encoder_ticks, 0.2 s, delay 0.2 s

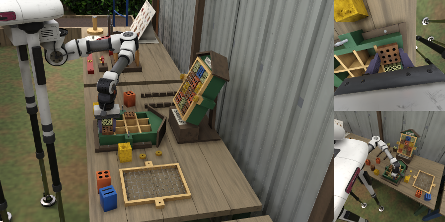R joints 15 99 100 126 88 77 -29, 332 -378 843, 0 1 -100, -94 34 0, 50. Torso joints 619. Base. Camera -198 -1605 1730, 49 71 -51, 84 -54 6
2216,3172,3187,3478,3053,2923,1713,50,619,0,0,2048

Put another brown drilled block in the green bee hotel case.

2217,3172,3187,3477,3053,2923,1713,63,619,0,0,2048
